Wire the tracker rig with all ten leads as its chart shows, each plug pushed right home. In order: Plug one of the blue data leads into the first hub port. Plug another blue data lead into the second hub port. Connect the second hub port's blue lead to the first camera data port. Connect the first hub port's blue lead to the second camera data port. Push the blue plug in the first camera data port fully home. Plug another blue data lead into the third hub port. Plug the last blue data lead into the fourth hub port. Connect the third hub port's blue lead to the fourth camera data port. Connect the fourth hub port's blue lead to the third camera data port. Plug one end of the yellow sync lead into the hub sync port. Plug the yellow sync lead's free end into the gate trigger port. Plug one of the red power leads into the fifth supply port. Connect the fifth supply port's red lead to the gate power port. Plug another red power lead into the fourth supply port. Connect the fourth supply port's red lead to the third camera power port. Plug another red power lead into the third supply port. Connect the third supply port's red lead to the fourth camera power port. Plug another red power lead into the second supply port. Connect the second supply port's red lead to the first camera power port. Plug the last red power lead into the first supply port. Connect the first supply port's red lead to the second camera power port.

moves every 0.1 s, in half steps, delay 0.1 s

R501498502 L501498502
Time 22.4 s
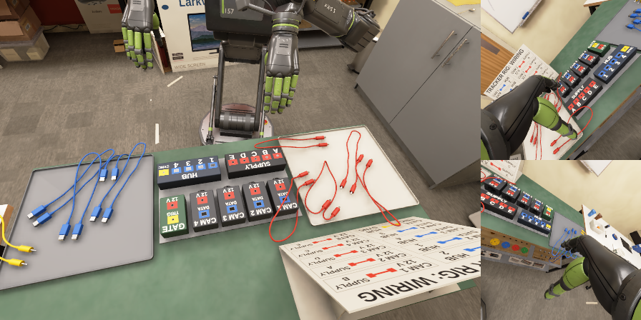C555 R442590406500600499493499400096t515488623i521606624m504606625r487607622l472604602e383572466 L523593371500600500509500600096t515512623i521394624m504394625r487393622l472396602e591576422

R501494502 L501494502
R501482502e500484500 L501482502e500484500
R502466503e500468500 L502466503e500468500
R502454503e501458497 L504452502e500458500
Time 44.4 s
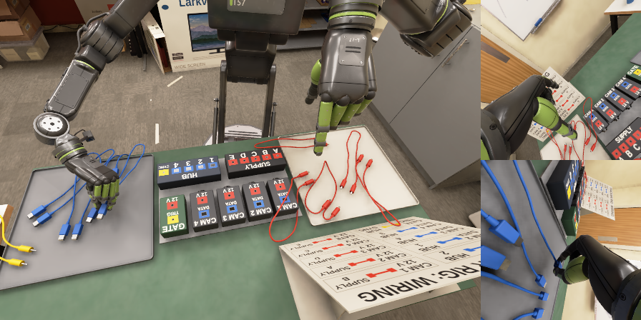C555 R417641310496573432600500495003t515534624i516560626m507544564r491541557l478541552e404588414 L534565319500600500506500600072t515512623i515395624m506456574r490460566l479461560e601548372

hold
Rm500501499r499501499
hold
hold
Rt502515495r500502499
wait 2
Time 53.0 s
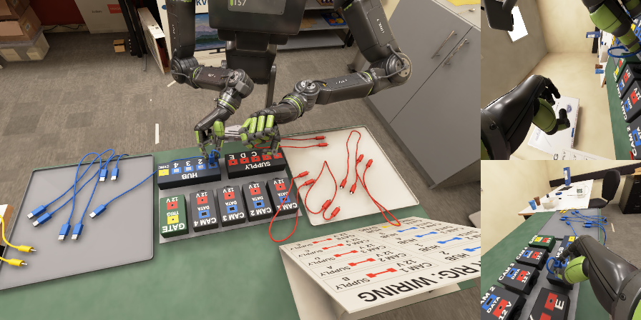C555 R486629345511567426402494480003t514535624i516560626m507545563r490543555l478542550e455624438 L515600329482536408582557506014t517473607i517433608m506457575r490460566l478461560e615593399

L511496540501488509500
L503498520500494504500
L500498504
L498498501
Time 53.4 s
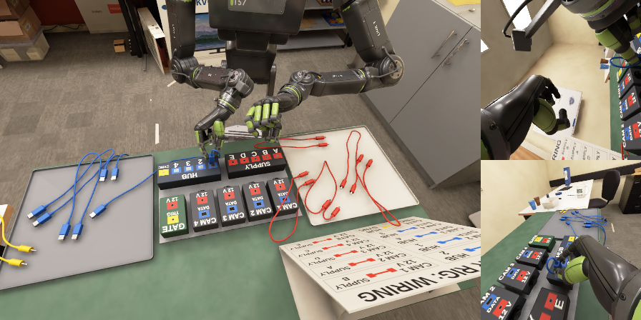C555 R485629345511567426402494480003t514535624i516560626m507545563r490543555l478542550e455624438 L517600336487536408578562513014t517473607i517433608m506457575r490460566l478461560e616598406

hold
R499498503499500498500
R498500501502500496500
R497504499504502495500
R499508498504502495500
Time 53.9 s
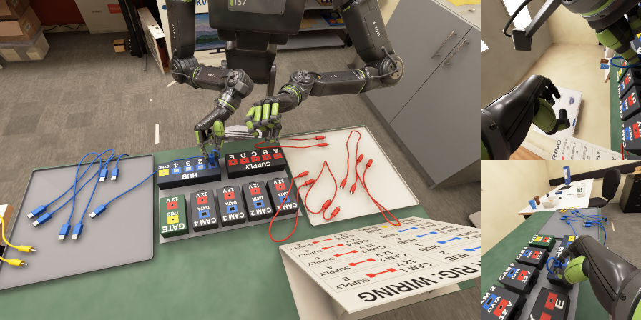C555 R485629345512567427402496480003t514535624i516560626m507545563r490543555l478542550e455624438 L517600336487536408578562513014t517473607i517433608m506457575r490460566l478461560e615598406

R500510500505502497500
R501510502
R499508503501500502500
R499510503t502516495i502482494
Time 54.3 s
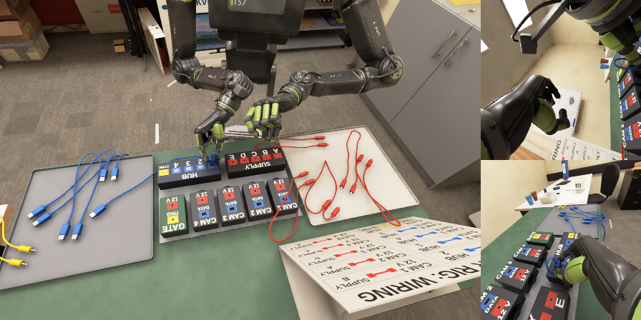C555 R486631345513569429402499481003t514535624i516560626m507545563r490543555l478542550e456624438 L517600336487536408578562513014t517473607i517433608m506457575r490460566l478461560e615598406

R498510501501500502500t502520493i503479492
Rt503523491i504477490
Rt503526489i505474488
Rt503529488i505472487
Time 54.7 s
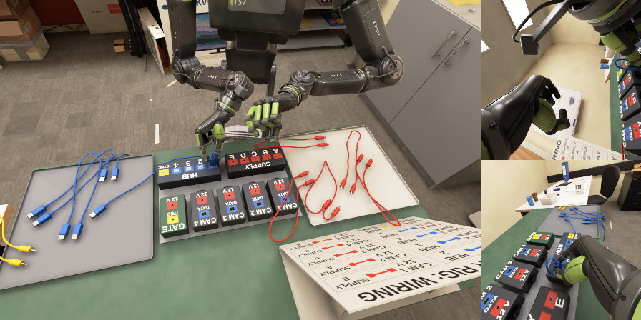C555 R486631345512569428402497481003t515534624i516559626m507545563r490543555l478542550e456624438 L517600336487536407578562513014t517473607i517433608m506457575r490460566l478461560e615598406

Rt504532486i506470485
hold
R497500502502500499500
R497494502501500497500
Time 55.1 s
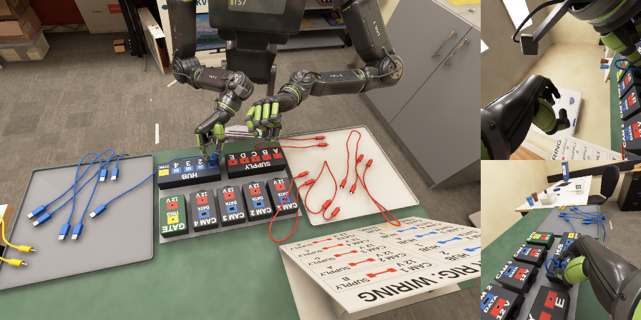C555 R486631345512569428402497481003t515534624i516558625m507545563r490543555l478542550e456624438 L517600336487536408578562513014t517473607i517433608m506457575r490460566l478461560e615598406

R497486499501500497500
R500482500501500497500t503525490i504476489
R501486502t502517494i502484494m500500499
R499494503499500498500t502516495i502485495
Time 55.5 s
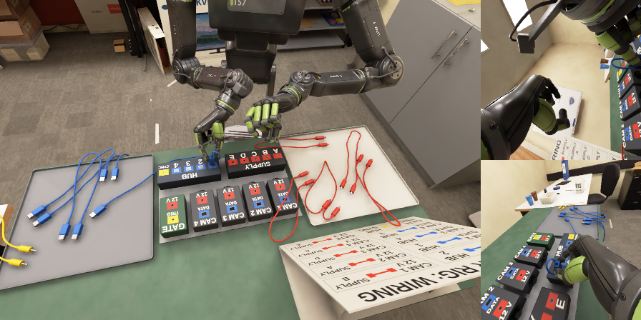C555 R486629345514569429402500481003t514534624i517558626m507545563r490543555l478542550e457624437 L517600335487536408578562513014t517473607i517433608m506457575r490460566l478461560e615598406

Rt503516495
hold
L499496503
L500490504497500499500
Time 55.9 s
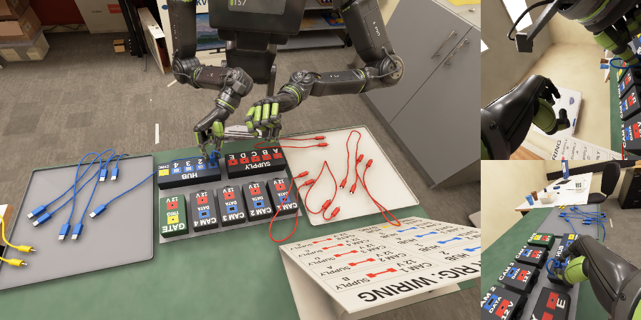C555 R486629345514569429402500481003t513534624i516559626m507545562r490543555l478542550e456624437 L517600336487536408578562513014t517473607i517433608m506457575r490460566l478461560e615598406

L501486506494502501500e506492499
L507496512488506500500e514498515
L514508515482510502500e518508536
L516506511479518501500e521506538
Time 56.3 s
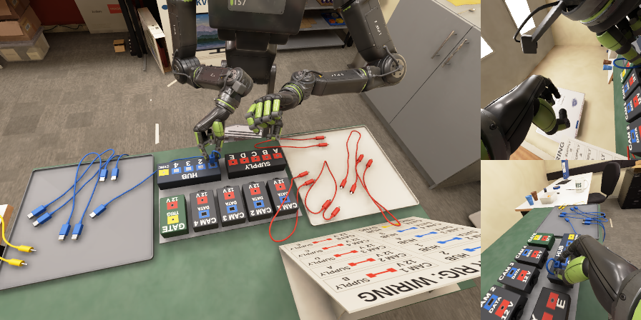C555 R486629345514569429402500481004t514534624i516559626m507545562r490543555l478542550e456623437 L518598337485531406578562509014t517473607i517433608m506457575r490460566l478461560e617597408

L514492500481524500500e523494526
L512472485484528501500e524478501
L509454476488532500500e528452473
L508444471491532501500e531424448
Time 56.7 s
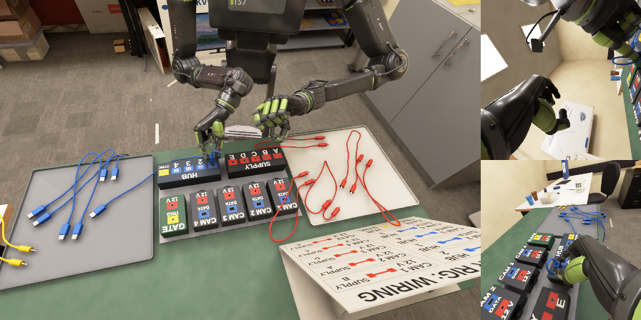C555 R486629345514569429402500481003t513534624i516559626m507545562r490543555l478542550e456623437 L521596336470518406577563487014t517473607i517433608m506457575r490460566l478461560e622596413

L508446471491532501500
L507468477491528501500
L504490483494522501500
L500510496498514501500
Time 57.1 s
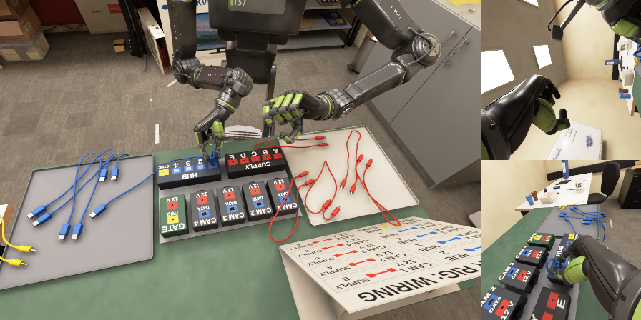C555 R486629345514569429402500481003t513534624i516559626m507545562r490543555l478542550e456624437 L522587330449511415572561466014t517473607i517433608m506457575r490460566l478461560e628579401

L498520501
L497514502
hold
R498498501
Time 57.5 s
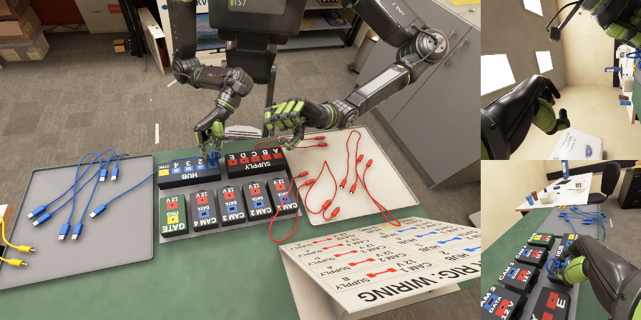C555 R486629345514569429402500481003t514534624i516559626m507545562r490543555l478542550e456624437 L522590329444510418569561461014t517473607i517433608m506457575r490460566l478461560e627576399

hold
hold
R497500499503500498500e499498491
R494504499510502496500e502496487
R493508497514502496500
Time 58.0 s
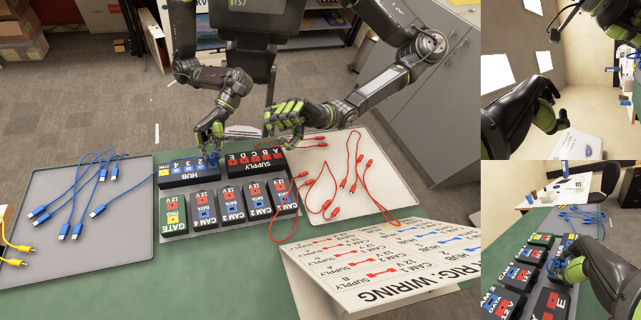C555 R485629344514570430402501481003t514534624i516559626m507545562r490543555l478542550e456624437 L522590329444511418569561461014t517473607i517433608m506457575r490460566l478461560e627576398

R495510496511502495500
R494510499506502499500
R497510502504500502500
R498512504t502519494i503481493m500500501
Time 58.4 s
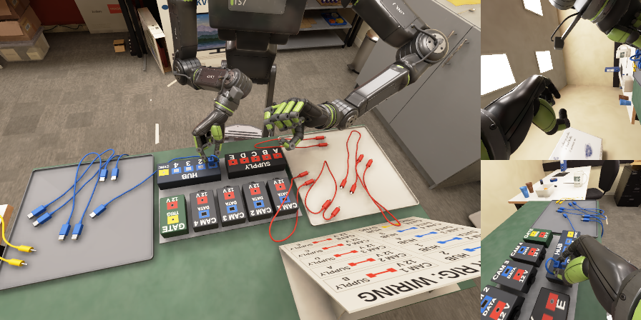C555 R485631344514575435402504482004t515534625i516559626m507545562r490543555l478542550e458623435 L522590329444511418569561461014t517473607i517433608m506457575r490460566l478461560e627576399

Rt502523492i504478491
R498512504t502526490i504475489
Rt503528488i504473487
Rt503531487i503470485
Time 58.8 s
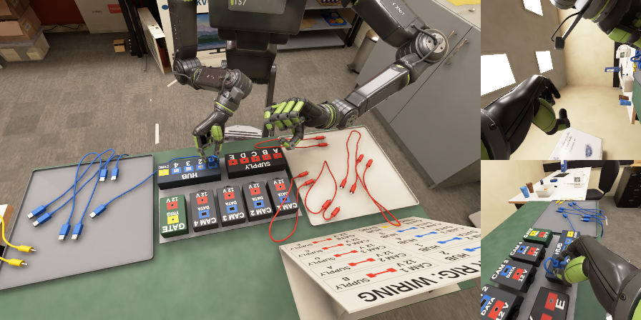C555 R485631344514574435402503482003t516534625i518558626m507545563r490543555l478542550e458623435 L522590329444511418569561461014t517473607i517433608m506457575r490460566l478461560e627576398

Rt503532486i505469484
Ri506469484
R499508503t503533485
R499502503
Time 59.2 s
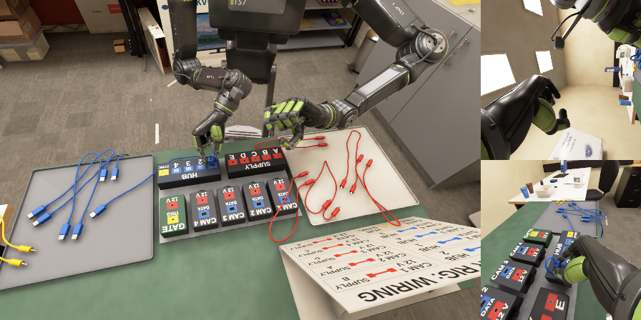C555 R485631344514574435402503482003t516534625i516558626m507545563r490543555l478542550e457623435 L522590329444511418569561461014t517473607i517433608m506457575r490460566l478461560e627576398

R498494501502500499500
R498488501501500497500
R498484501500500496500t504532486i506470485
R499488503t503524491i504477490m500500499
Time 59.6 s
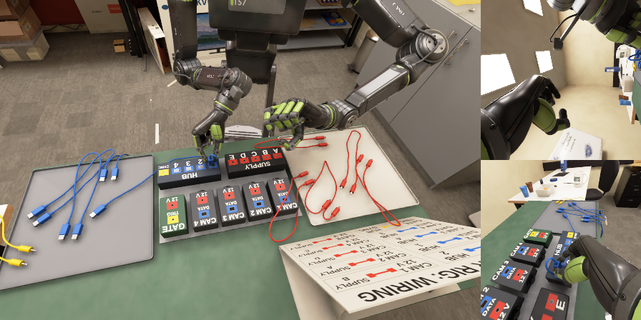C555 R485629344515575436402505482003t515534625i516558626m507545563r490543555l478542550e458623434 L522590329444511418569561461014t517473607i517433608m506457575r490460566l478461560e627576398

Rt502517495i503484495
hold
R498498501
R498500501499502498500i501482493m500500501
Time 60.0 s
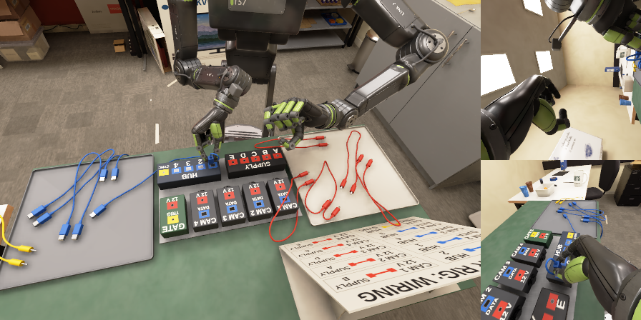C555 R485629344516575435402505482003t514534625i517559627m507545562r490543555l478542550e458623434 L522590329444511418569561461014t517473607i517433608m506457575r490460566l478461560e627576399

R499502503498502497500
R501506506497504495500
R500512507497504495500
R501514506497504495500
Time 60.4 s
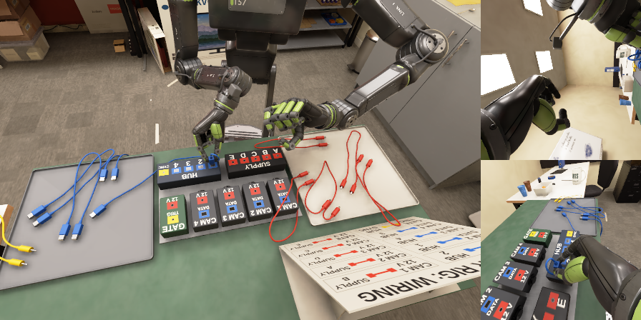C555 R485630344516573434402508485004t514533625i516559626m507545563r490543555l478542550e459623435 L522590329444511418569561461014t517473607i517433608m506457575r490460566l478461560e627576399

R500512504
R499512503501500502500t502519494
R498512504t502522492i504479492
R499510503501500502500t502525491i504476490
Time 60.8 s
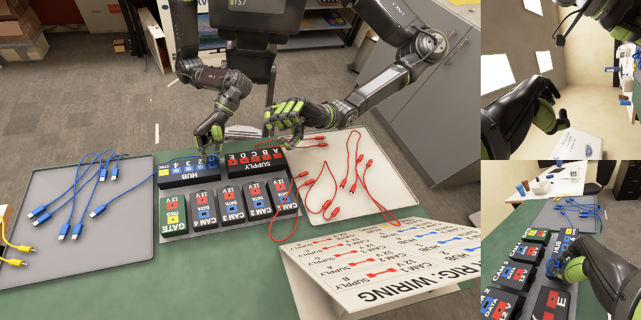C555 R485632344516572433401508486004t515533625i516559626m507545563r490543555l478542550e459623437 L522590329444511418569561461014t517473607i517433608m506457575r490460566l478461560e627576398

R499506503t503528489i505473488
Rt503531487i503470486
Rt503534485i503468483
Ri505467483
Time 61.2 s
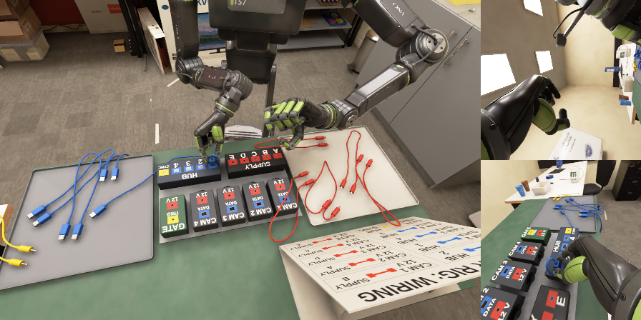C555 R485633345515572433401508486003t515534625i517558626m507545563r490543555l478542550e459624437 L522590329444511418569561461014t517473607i517433608m506457575r490460566l478461560e627576398

Rt505540480i507462478
R498506504501500502500t506543477i508460475
R498510504502500503500i508459475
R498514504503500505500e494500494
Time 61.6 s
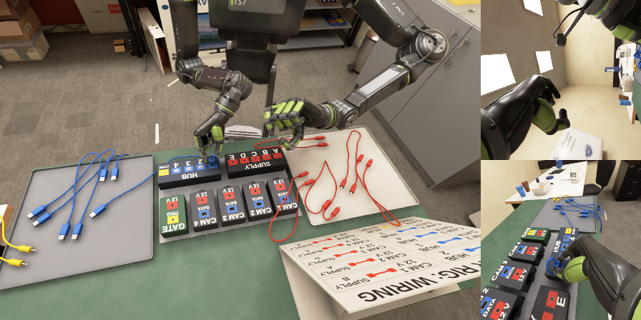C555 R485633345515572433401507486002t516534625i516558626m507545563r490543555l478542550e459624437 L522590329444511418569561461014t517473607i517433608m506457575r490460566l478461560e627576398

R499516503504500507500
R498522504504500507500
R498526504504500507500
R498528504505500509500
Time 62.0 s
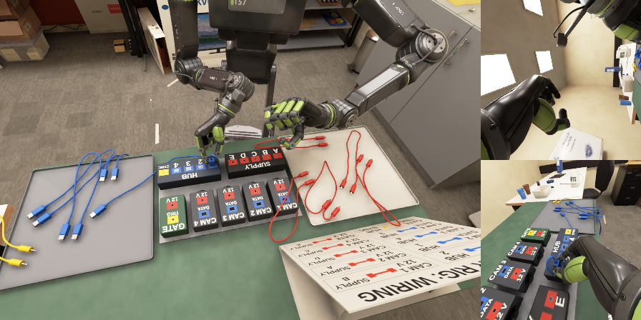C555 R485634345512573432401503486002t517535625i516559626m507545563r490543555l478542550e458623436 L522589330444510418569561461014t517473607i517433608m506457575r490460566l478461560e627576398

R498530504507500507500
R497532502508500505500
R497526502
hold
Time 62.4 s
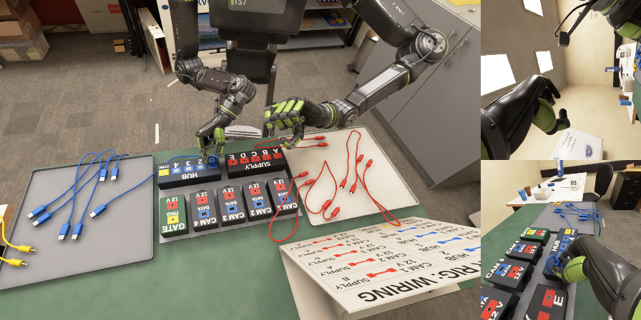C555 R486635345509573433401499485002t519535625i516559626m507545563r490543555l478542550e459623436 L522589330444510418569561461014t517473607i517433608m506457575r490460566l478461560e627576398

hold
R497520502t502542477i508458474
R497514502504500502500t501536482i507464480m500499501r500499502l500499501
R497508502503502501500t498518493i503482492m500501504r500498504l501497503
R498500504500502500500t496499499i499501498m500499509r500497508l501498507
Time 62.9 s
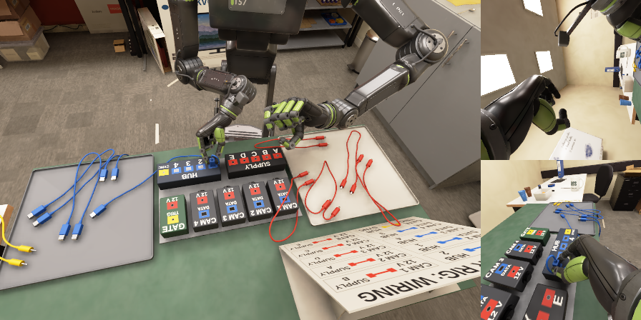C555 R486635345509574433401498486002t519535625i517559626m507545564r490542557l478541552e459624437 L522590329444511418569561461014t517473607i517433608m506457575r490460566l478461560e627576398

R497496502499504498500t496494500i498506499m499499509r500499505l501498507
R497494499499508498500t495493499i498507499m499499507l500500505
R497492499499510498500i498506500m500500502r500500502
R499492498499510498500t498496499i500502500m500500502l500500502
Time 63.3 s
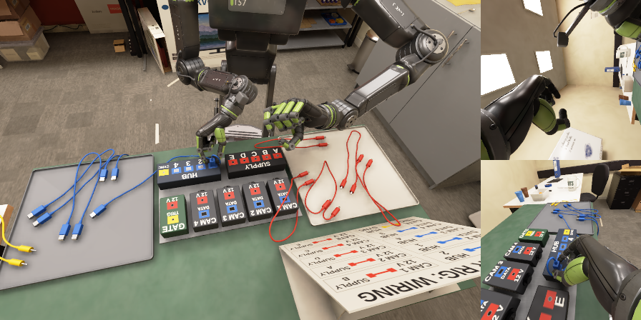C555 R485634345506573432400500491011t515528624i515565625m506544573r490541563l479539558e461623436 L522590329444511418569561461014t517473607i517433608m506457575r490460566l478461560e627576398

R501494497500508500500r500500502
R499496498500506500500t499499500r500500502
Rt500500501
hold
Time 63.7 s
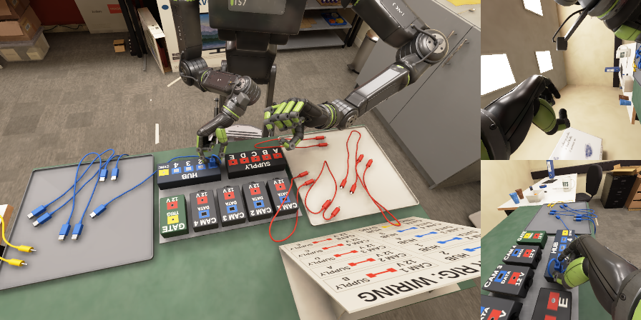C555 R485634344503573432400500495013t514527624i515565625m506544575r490541565l479539560e463623435 L522590329444511418569561461014t517473607i517433608m506457575r490460566l478461560e627576398

Rt501501501
Rt501501500
Rt501505500i500497500
Rt501505500
Rt500505500i500497500
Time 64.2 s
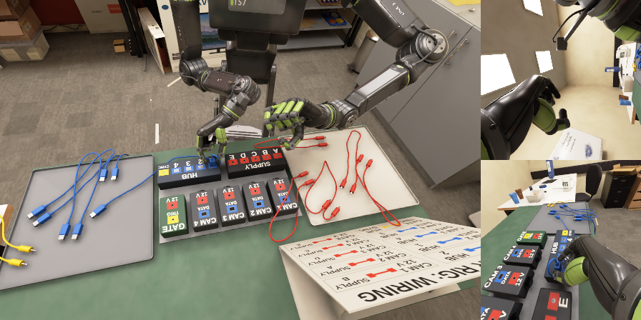C555 R485634344503573432400500495010t515529624i516564625m506544575r490541566l479539560e463623435 L522590329444511418569561461014t517473607i517433608m506457575r490460566l478461560e627576399

R498498501t500499500i500496500
hold
Ri500496500
Ri500496501
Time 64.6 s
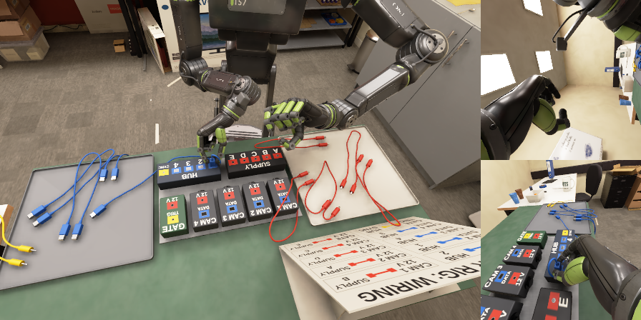C555 R485634344503573432400500495008t515529625i516560625m506544575r490541566l479539560e463623435 L522590329444511418569561461014t517473607i517433608m506457575r490460566l478461560e627576398

Ri500496500
Ri501494500
Rt501513497i502488496m500500498r500500499l500500499
Rt502525492i504478490m500500497r500500497l501500497
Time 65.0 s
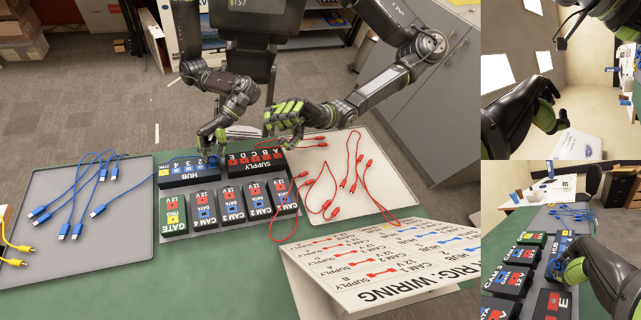C555 R485634344503573432400500495007t515529625i516557626m506544575r490541566l479539560e463623435 L522590329444511418569561461014t517473607i517433608m506457575r490460566l478461560e627576398

Rt504534486i506469483m500500497
Rm500500497r500500497
Rm500500497r500500497l501500497
Rm500500497
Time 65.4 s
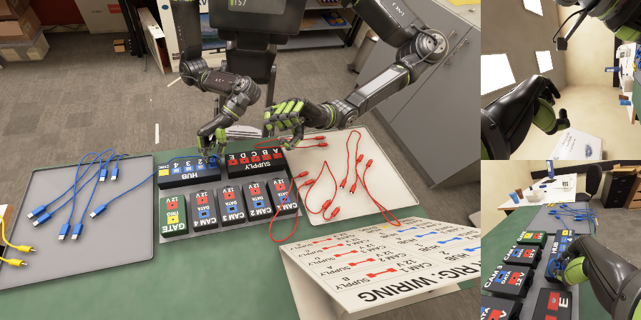C555 R485634344503573432400500495003t514531624i517556626m506544571r490541562l479539557e463623435 L522590329444511418569561461014t517473607i517433608m506457575r490460566l478461560e627576398

Rm500500497r500500497
Rm500500497r500500497l500500498
Rt505537483i507465480m500500497l500500498
Rt507543477i509459473m500500497r500501498l500501498
R499502503499500503500t507545476i509458472m500500497
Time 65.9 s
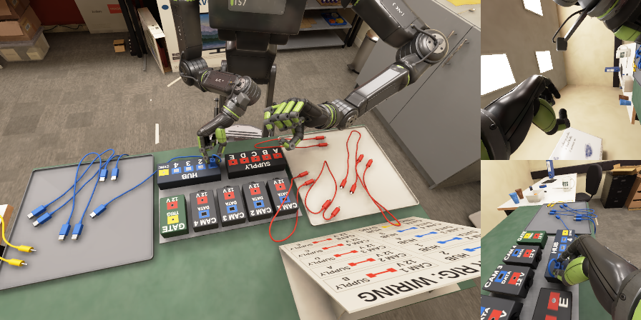C555 R485634344503573432400500495003t514532624i516556626m506544566r491540558l479539553e463623435 L522590329444511418569561461014t517473607i517433608m506457575r490460566l478461560e627576399

R498506504501502506500r499501499l500501499
R498508504503502508500t507544476i510457471m500501498r499501499l500501499
R498514504504500510500
R496518505504500510500
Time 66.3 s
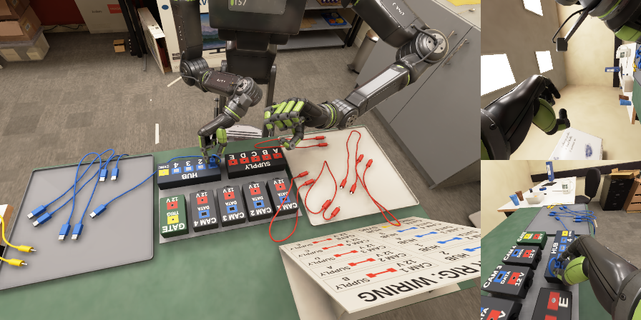C555 R486634344500573432400496496003t515533624i516557626m506545563r490542557l479541552e464623434 L522590329444510418569561461014t517473607i517433608m506457575r490460566l478461560e627576398

R497520507504500510500r500501499l500501499
R494524506505500509500
R494524506507500507500
R494524506506502506500
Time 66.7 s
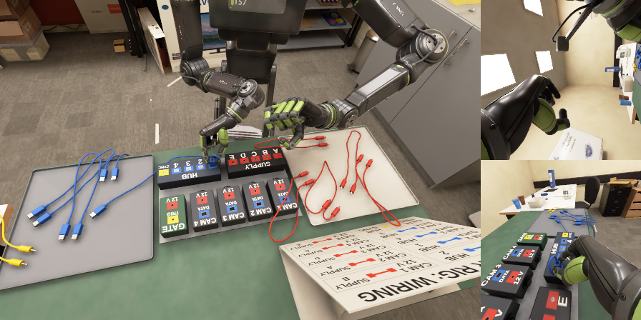C555 R486634345496573431401490495002t517534624i516558626m506545563r490542556l478542551e464623434 L522590329444510418569561461014t517473607i517433608m506457575r490460566l478461560e627576398

R493524504
hold
hold
R494506506503500501500e493500497
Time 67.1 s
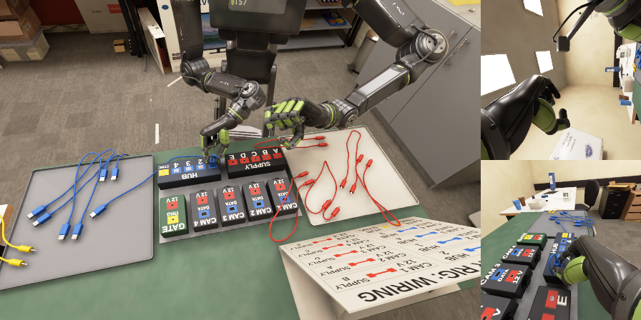C555 R486635345495573431401488495002t519535623i516559626m506545563r490542556l478542551e464623434 L522589330444510418569561461014t517473607i517433608m506457575r490460566l478461560e627576398

R496494505500500500500
R498492504
hold
hold
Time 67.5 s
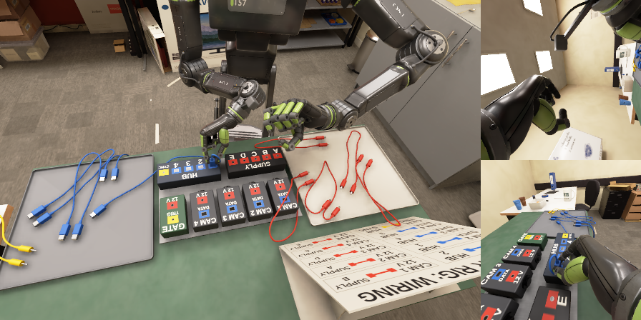C555 R486634345495573432401488495002t517536623i516559626m506545563r490542556l478542551e463623433 L522590329444511418569561461014t517473607i517433608m506457575r490460566l478461560e627576398

hold
R496498505t504540478r500501500
R497502507t502531485i507464481m500500502r500500502l500499501
R495500510t499510496i502487494m500499504r500498506l500499503
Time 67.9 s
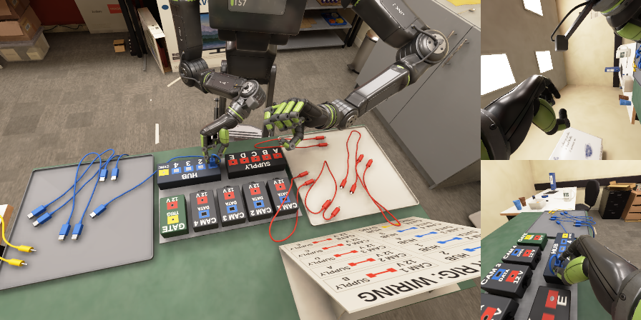C555 R486634345495573431401488495002t517536623i516559626m506545563r490543556l478542551e463623433 L522590329444511418569561461014t517473607i517433608m506457575r490460566l478461560e627576399

R494496518t498494501i500505499m500499509l501497506
R495488526t497492501i499507499m500499505r500498507l501498507
R493478535t496493501i499508500m500500503
R494466532t498495500m500500502r500500504
